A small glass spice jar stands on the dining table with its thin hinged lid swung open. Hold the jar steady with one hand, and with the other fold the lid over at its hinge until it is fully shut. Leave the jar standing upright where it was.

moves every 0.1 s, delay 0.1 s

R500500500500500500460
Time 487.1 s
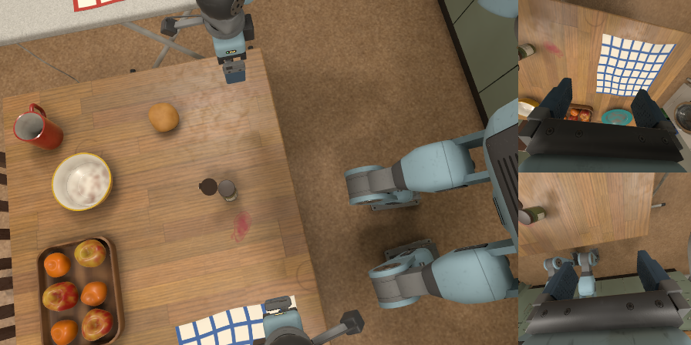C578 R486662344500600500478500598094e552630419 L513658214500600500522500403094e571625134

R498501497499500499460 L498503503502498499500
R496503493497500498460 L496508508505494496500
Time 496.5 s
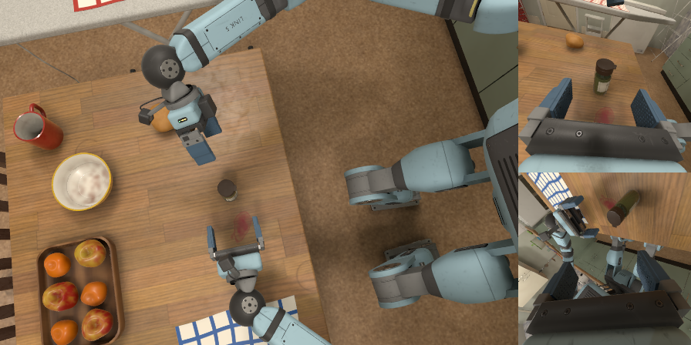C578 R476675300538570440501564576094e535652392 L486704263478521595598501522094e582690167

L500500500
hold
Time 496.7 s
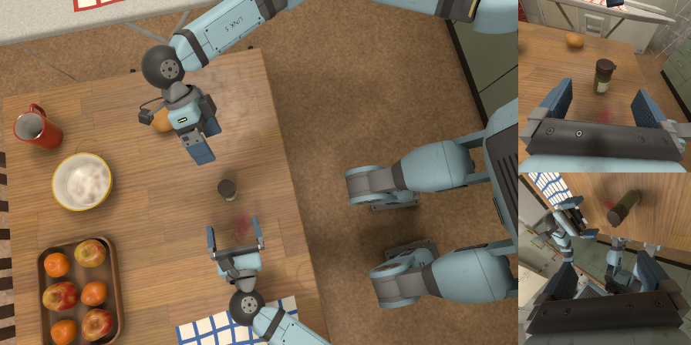C578 R476676300538570440501564576094e535652392 L486704263478521595598501522094e582690167

hold
hold
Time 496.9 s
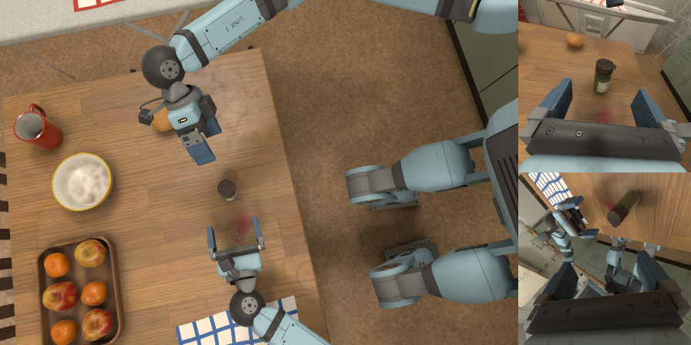C578 R476676300538570440501564576094e535652392 L486703262478521595598501522094e582690167

hold
hold
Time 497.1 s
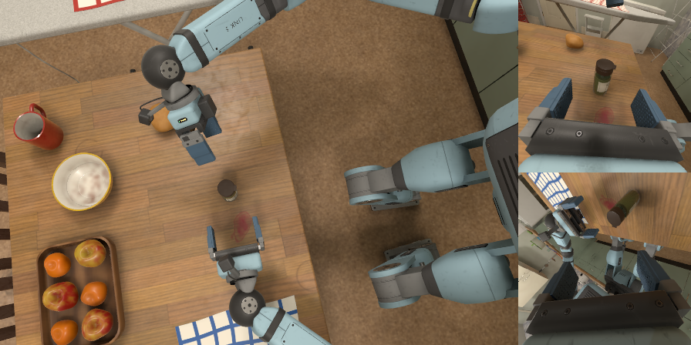C578 R476676300538570440501564576094e535652392 L486704263478521595598501522094e582690167

hold
hold
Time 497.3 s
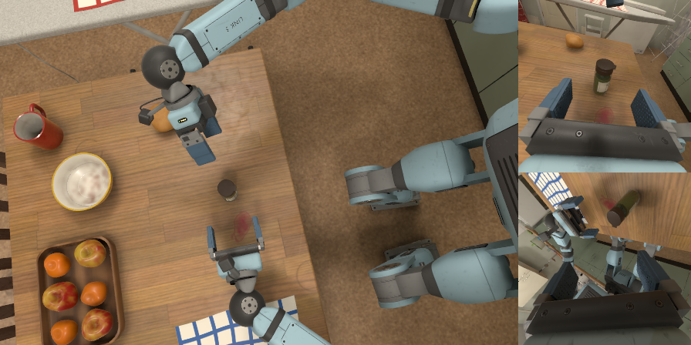C578 R476676300538570440501564576094e535652392 L486704262478521595598501522094e582690167

hold
hold
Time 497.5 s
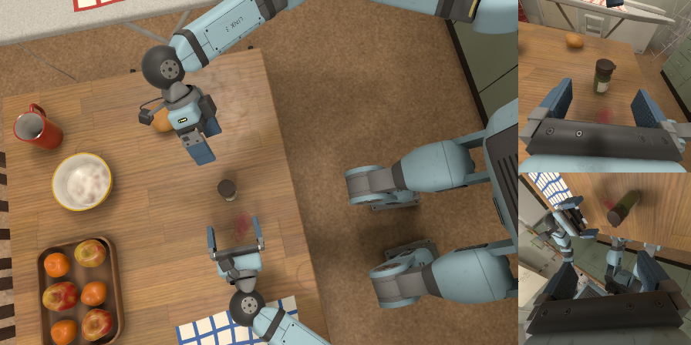C578 R476676300538570440501564576094e535652392 L486704263478521595598501522094e582690167

hold
hold
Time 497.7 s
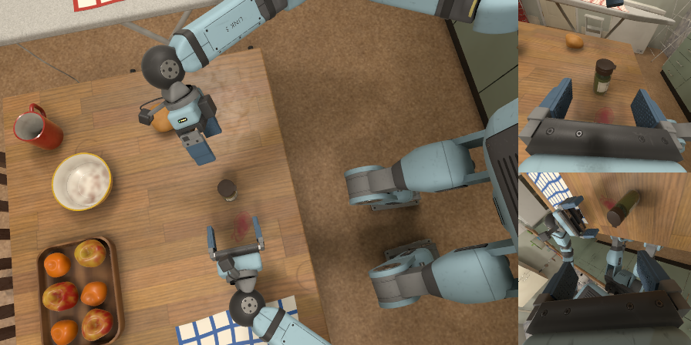C578 R476676300538570440501564576094e535652392 L486704263478521595598501522094e582690167

hold
hold
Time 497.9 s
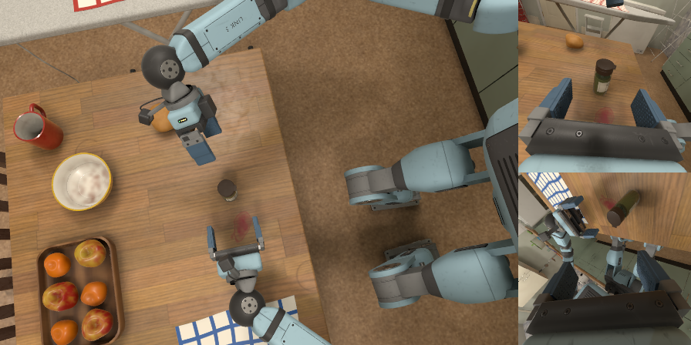C578 R476676300538570440501564576094e535652392 L486704263478521595598501522094e582690167

done
